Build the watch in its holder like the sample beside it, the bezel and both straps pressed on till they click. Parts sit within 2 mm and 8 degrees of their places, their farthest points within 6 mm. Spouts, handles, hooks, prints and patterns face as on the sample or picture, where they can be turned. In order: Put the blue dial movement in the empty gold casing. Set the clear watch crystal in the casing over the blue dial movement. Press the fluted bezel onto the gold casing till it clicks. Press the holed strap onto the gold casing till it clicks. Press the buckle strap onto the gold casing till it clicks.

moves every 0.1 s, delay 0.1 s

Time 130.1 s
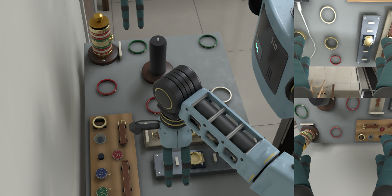C551 R489674470500600500511500401112t519434631i519566631m481566631r481434631e530642530 L514697371500600500489500599112t519566631i519434631m481434631r481566631e571655321

R501500501 L501499501
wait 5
L501500500
hold
hold
hold
B499495500
B495482500
B491468500
B490461500
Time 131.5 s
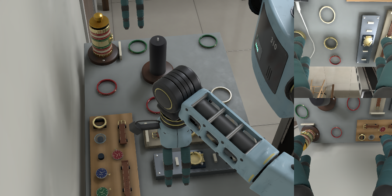C551 R489674471501600501511501401112t519434631i519566631m481566631r481434631e530642534 L514698372501600501489499599112t519566631i519434631m481434631r481566631e571655324

R503499509 B491464499
B494476499
hold
L500503489
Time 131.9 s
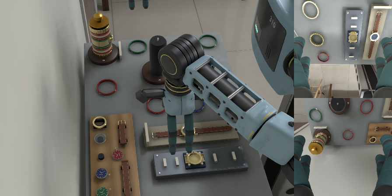C551 R492674491500600499511499401112t519434631i519566631m481566631r481434631e533642549 L517696392500600499489501599112t519566631i519434631m481434631r481566631e573654339

hold
hold
hold
hold
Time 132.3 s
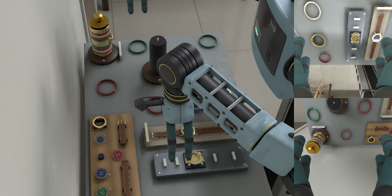C551 R491674486501600501511501401112t519434631i519566631m481566631r481434631e533642548 L516698387501600501489499599112t519566631i519434631m481434631r481566631e573655338

hold
hold
hold
hold
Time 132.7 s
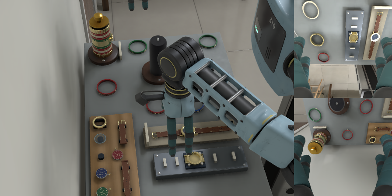C551 R492674488500600500511500401112t519434631i519566631m481566631r481434631e533642548 L517697389500600500489500599112t519566631i519434631m481434631r481566631e573655339

hold
hold
L496505502t500489500i500511500m500511500r500489500
L490512502500499500500t500488500i500512500m500512500r500488500
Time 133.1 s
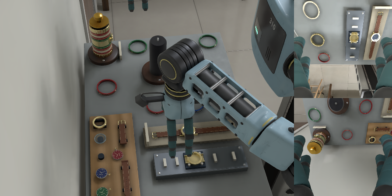C551 R492674488500600500511500401112t519434631i519566631m481566631r481434631e533642548 L517697389500600500489500599112t519566631i519434631m481434631r481566631e573655338

L481523504500495500500t500489500i500511500m500511500r500489500
L473532506499491501500t500489499i500511499m500511499r500489499
L465541508499486502500t500489499i500511500m500511500r500489500
L460547509498483503500t500488493i500511495m500511495r500489495
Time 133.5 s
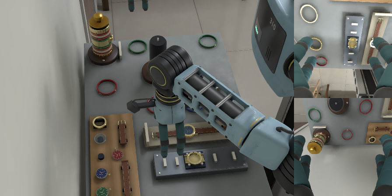C551 R492674488500600500511500401112t519434631i519566631m481566631r481434631e533642548 L511704390501600500484500599089t519552631i519447631m481447631r481553631e568655340

L457551509498480503500t500486485i500512488m500512488r500488488
L456553509498479504500t500484483i500517482m500517482r500483482e464509524
L456554509499479504500t500487486i500515484m500515484r500485484
L456554509499479505500t500491491i500511488m500511488r500489488
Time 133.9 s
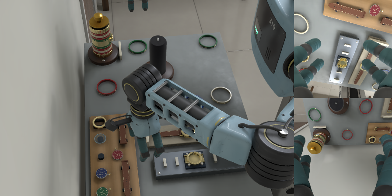C551 R492674488500600500511500401112t519434631i519566631m481566631r481434631e533642548 L496722392500600497462502593054t519534618i519463622m481463622r481537622e556658347

L457554509499479505500t500493496i500509493m500509493r500491493
L458553508499479505500t500498499i500505498m500505498r500495498
L463549507499481504500t500490494i500517490m500517490r500483490
L469543506499484504500t500499499i500502499m500502499r500498499
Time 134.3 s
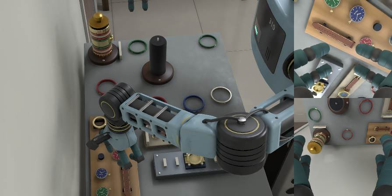C551 R492674488500600500511500401112t519434631i519566631m481566631r481434631e533642548 L480741395497600495440502580032t519523610i519476610m481476610r481524610e544665357

L478533505499488504500
L487522504499492503500t500503502
L494512502r500503501
L499504501500498502500
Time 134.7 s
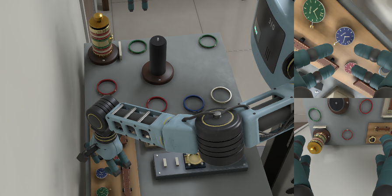C551 R492674488500600500511500401112t519434631i519566631m481566631r481434631e533642548 L471754397495600493428501569026t519522609i519479609m481479609r481521609e537673366

hold
hold
hold
hold
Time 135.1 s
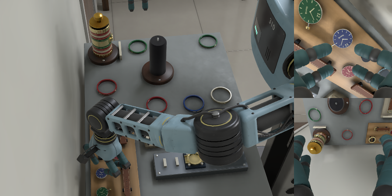C551 R492674488500600500511500401112t519434631i519566631m481566631r481434631e533642548 L470755397494600493427500568028t519522609i519478609m481478609r481522609e537673366

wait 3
L502500499
L502502498
hold
hold
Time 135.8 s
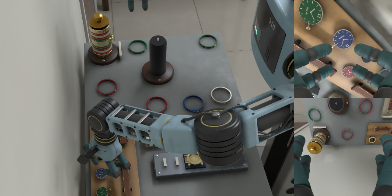C551 R492674488500600500511500401112t519434631i519566631m481566631r481434631e533642548 L470756397494600493427500568028t519522609i519478609m481478609r481522609e537673366

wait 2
L501501500
L501503501
L501506501
L501508500
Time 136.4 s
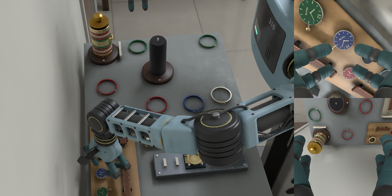C551 R492674488500600500511500401112t519434631i519566631m481566631r481434631e533642548 L470756397494600493427500568028t519522609i519478609m481478609r481522609e537674366

L501509499
L500509499
L501508500500500500500
L501506500
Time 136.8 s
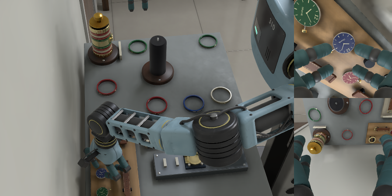C551 R492674488500600500511500401112t519434631i519566631m481566631r481434631e533642548 L470760397494600493427500568028t519522609i519478609m481478609r481522609e536676367

hold
hold
hold
Lt500494500i500506500m500506500r500494500
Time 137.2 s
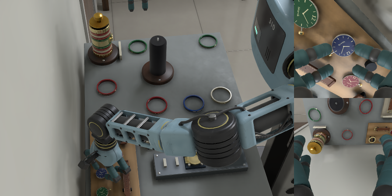C551 R492674488500600500511500401112t519434631i519566631m481566631r481434631e533642548 L470761397494600493427500568028t519522609i519478609m481478609r481522609e536677367

Lt500496500i500503500m500503500r500497500
Lt500498499i500504498m500504498r500496498
Lt500499499i500504498m500503498r500497498
L501500500t500497498i500506497m500505497r500495497
Lt500496498m500505498r500495498
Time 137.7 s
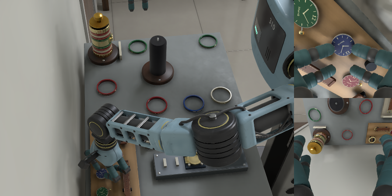C551 R492674488500600500511500401112t519434631i519566631m481566631r481434631e533642548 L470761397494600493427500568020t519518608i519482608m481482608r481518608e536676367

Li500506497m500505498
Lt500495498i500507497r500497499
hold
hold
L501496500
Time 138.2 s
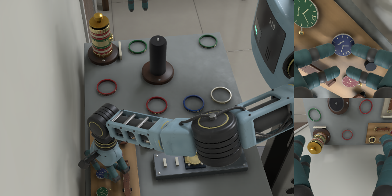C551 R492674488500600500511500401112t519434631i519566631m481566631r481434631e533642548 L470761397494600493427500568020t519518609i519482609m481488606r481512606e536676367

L503491501500499500500
L511479502500495500500
L521470504501489500500e508479486
L534468505502477499500e513473481
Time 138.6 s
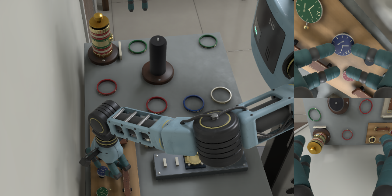C551 R492674488501600500511500401112t519434631i519566631m481566631r481434631e533642548 L472757397494600493424500565020t519518609i519482609m481488606r481512606e537675366

L544474506502464499500e516476479
L550482507502456499500
L552488508502452499500
L553492508502451498500i500508495r500499500
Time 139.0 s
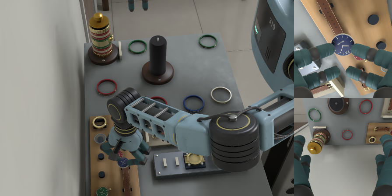C551 R492674488500600500511500401112t519434631i519566631m481566631r481434631e533642548 L486748400496600493404498529020t519518609i519482609m481488606r481512606e543666359

L553496508502451498500
L554499507501451498500
L554501507500452498500e514495487
L554503508500452497500e513496488
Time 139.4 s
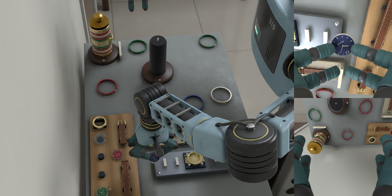C551 R492674488501600500511500401112t519434631i519566631m481566631r481434631e533642548 L505747402501600495405499470020t519518609i519482609m481488606r481511605e549663352

L552505508499452497500
L548507507499456498500
L541509506498462498500
L530509504499472498500
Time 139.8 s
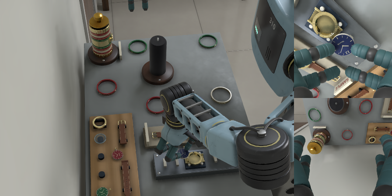C551 R492674488501600500511500401112t519434631i519566631m481566631r481434631e533642548 L522749405505600495435500424020t519518609i519482609m481488606r481511605e554662348

L519508503499481498500
L510505501500490499500
hold
hold
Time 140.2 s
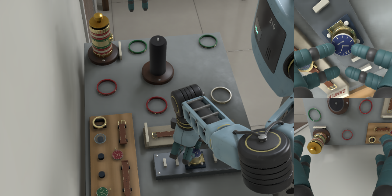C551 R492674488500600500511500401112t519434631i519566631m481566631r481434631e533642548 L528752406508600496453500412020t519518609i519482609m481488606r481511605e555664347

hold
L500501500501498500500
L499503499501497500500
L499506499502495500500e503511496
L500508498502495500500e504513495
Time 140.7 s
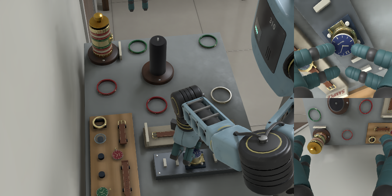C551 R492674488500600500511500401112t519434631i519566631m481566631r481434631e533642548 L528752406508600497455501411020t519518609i519482609m481488606r481511605e555664346

L501510499
L501509499
L501507500
L501505500
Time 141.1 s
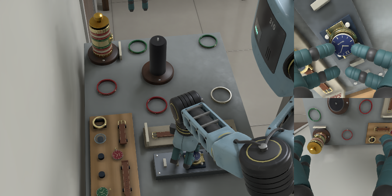C551 R492674488500600500511500401112t519434631i519566631m481566631r481434631e533642548 L528755405508600499459502409020t519518609i519482609m481488606r481511605e556668345

hold
L501501501501500501500
hold
hold
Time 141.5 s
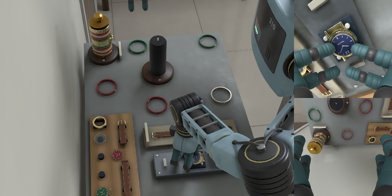C551 R492674488500600500511500401112t519434631i519566631m481566631r481434631e533642548 L528757405508600499459502409020t519518609i519482609m481488606r481511605e556669345

hold
Lt500498499i500505497
Lt500500499i500499500
Lt500502500i500498500m500498500r500502500
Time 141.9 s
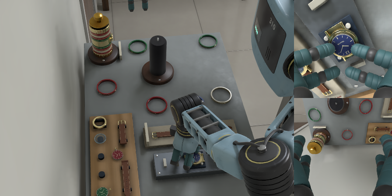C551 R492674488500600500511500401112t519434631i519566631m481566631r481434631e533642548 L528757406507600500459503409020t519518609i519482609m481488606r481511605e556669345

Lt500505500i500495500m500495500r500505500
Lt500504501i500497500m500493501r500508501
Li500498500m500493502r500508502
Lm500494503r500506503
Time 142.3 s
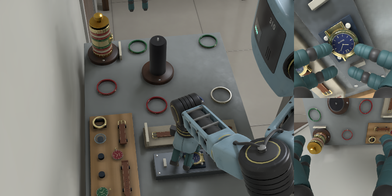C551 R492674488500600500511500401112t519434631i519566631m481566631r481434631e533642548 L528757406507600500459503409027t519522609i519478609m481483606r481516606e556669345

hold
Lr500502502
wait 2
L501496500t500502500i500498500m500498500r500503500
L499491500
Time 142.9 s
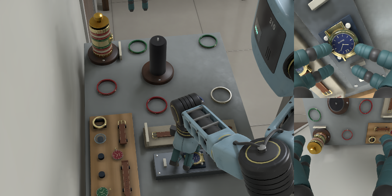C551 R492674488500600500511500401112t519434631i519566631m481566631r481434631e533642548 L528757406507600500459503409028t519522609i519478609m481479609r481521609e556669345

L489481503500499500500t500501500r500502500
L476473507500498501500
L457474512499494502500
L442480516499491504500
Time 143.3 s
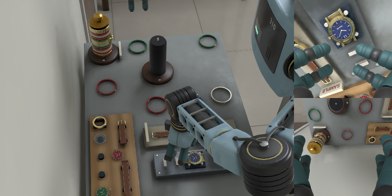C551 R492674488500600500511500401112t519434631i519566631m481566631r481434631e533642548 L523750407507600500460502408031t519524609i519476609m481477609r481523609e555667345

L433489519500488506500e467496534
L429496520500487507500
L428502520500487508500
L428506520501487508500
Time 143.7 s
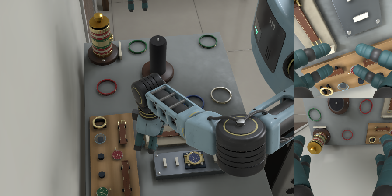C551 R492674488500600500511500401112t519434631i519566631m481566631r481434631e533642548 L499746413501600499474500404031t519524609i519476609m481477609r481523609e545665356

L428509520501487508500
L430512519501487508500
L436514517501488508500
L446515514501490507500
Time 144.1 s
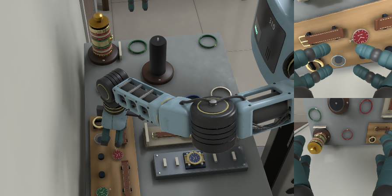C551 R492674488500600500511500401112t519434631i519566631m481566631r481434631e533642548 L473750420494600500489499401031t519523609i519476609m481477609r481523609e534670372

L462514510501492506500
L476512506
L489508502500497503500
L496504500
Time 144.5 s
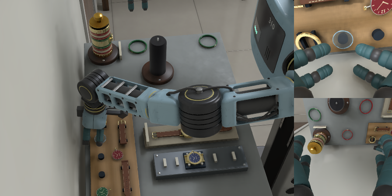C551 R492674488500600500511500401112t519434631i519566631m481566631r481434631e533642548 L460755423490599500498500400031t519523609i519476609m481477609r481523609e530677386

hold
hold
L501500500500500501500
hold
hold
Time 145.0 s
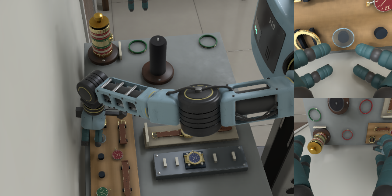C551 R492674488500600500511500401112t519434631i519566631m481566631r481434631e533642548 L459755423488599500499500400031t519523609i519476609m481477609r481523609e529679387

L502501499
L502503499
L502507499
L501509499
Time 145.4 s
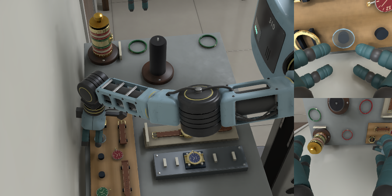C551 R492674488500600500511500401112t519434631i519566631m481566631r481434631e533642548 L459756423488599500499500400031t519523609i519476609m481477609r481523609e530679387

L501511499
L500511500
L500508500
L501506500
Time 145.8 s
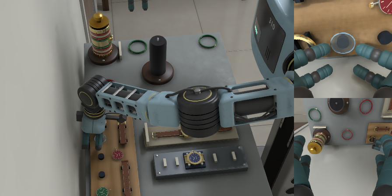C551 R492674488500600500511500401112t519434631i519566631m481566631r481434631e533642548 L458760423488599500499500400031t519523609i519476609m481477609r481523609e530681388

hold
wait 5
L502499499
hold
hold
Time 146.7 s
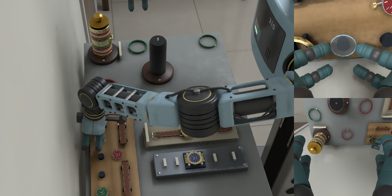C551 R492674488500600500511500401112t519434631i519566631m481566631r481434631e533642548 L458761423488599500499500400031t519523609i519476609m481477609r481523609e530682389

hold
Lt500494500i500506500m500506500r500494500
Lt500496500i500503500m500502500r500497500
Lt500497498i500504498m500504498r500496498
Li500504497m500503498r500497498
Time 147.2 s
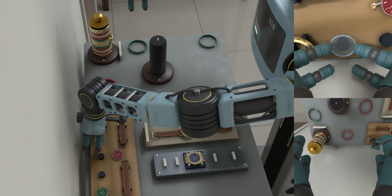C551 R492674488500600500511500401112t519434631i519566631m481566631r481434631e533642548 L458761423488599500499500400025t519520609i519479610m481480609r481520609e530682389

Lt500497498i500505497m500504498r500496498
Li500505499m500504499r500496499
Li500505498m500504499r500496499
Lt500496499i500506498r500497499
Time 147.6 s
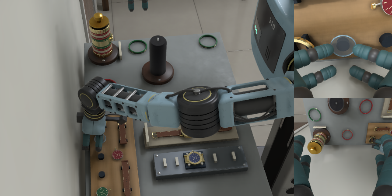C551 R492674488500600500511500401112t519434631i519566631m481566631r481434631e533642548 L458761423488599500499500400023t519520608i519480608m481483607r481517607e530682389

Lt500495498i500507497m500503499r500497499
hold
L501499499
L501496499
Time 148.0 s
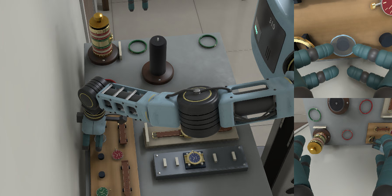C551 R492674488500600500511500401112t519434631i519566631m481566631r481434631e533642548 L458761423488599500499500400023t519519608i519481608m481487606r481514606e530682389

L503491499
L512480497
L525470494
L544467487500501500500
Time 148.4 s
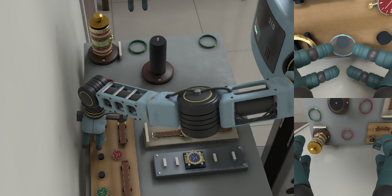C551 R492674488501600500511500401112t519434631i519566631m481566631r481434631e533642548 L459758423488599500499500400022t519519608i519480609m481487606r481513606e530680386

L559471482e521465445
L570479479e527468445
L575486478500501499500
L576492479
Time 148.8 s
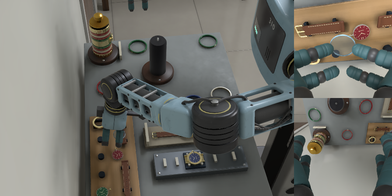C551 R492674488501600500511500401112t519434631i519566631m481566631r481434631e533642548 L477748418486599500498499400022t519519608i519480609m481487606r481513606e537668368

L576497479500501498500
L576501479500501498500
L575504479
L569506481500501498500e539512466
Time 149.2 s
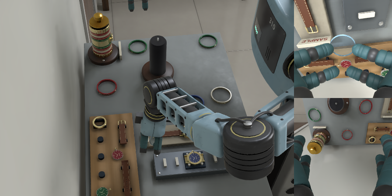C551 R492674488501600500511500401112t519434631i519566631m481566631r481434631e533642548 L503747410486599500497499400022t519519608i519480609m481487606r481513606e550663351

L559507484e538520469
L542509488500501499500e529522479
L527509492e520517486
L514507496e509509494
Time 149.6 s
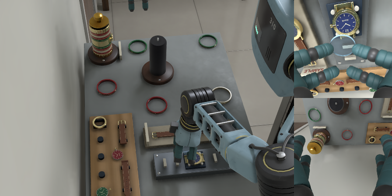C551 R492674488500600500511500401112t519434631i519566631m481566631r481434631e533642548 L524749405487599501496500400022t519519608i519480609m481487606r481513606e563669340

hold
Li500508495
hold
hold
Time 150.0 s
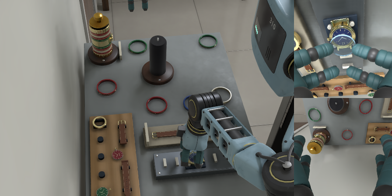C551 R492674488500600500511500401112t519434631i519566631m481566631r481434631e533642548 L528751404488599500496500400022t519519608i519480609m481487606r481513606e566671338

hold
hold
hold
L501500501
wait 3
L501501501501500500500
L501503501
L500506500501500500500
